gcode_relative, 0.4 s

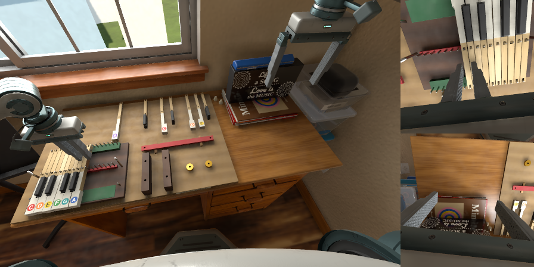R 527 -309 281, 0 0 -100, 0 100 0, 128. L 451 373 71, 0 0 -100, -11 99 0, 19. Base. Camera 129 -6 576, 61 -5 -79, -8 -100 0

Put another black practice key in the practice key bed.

T1 G91 G1 X-0.4 Y0.1 Z0.2
T2 G91 G1 X29.9 Y-18.9 Z21.0
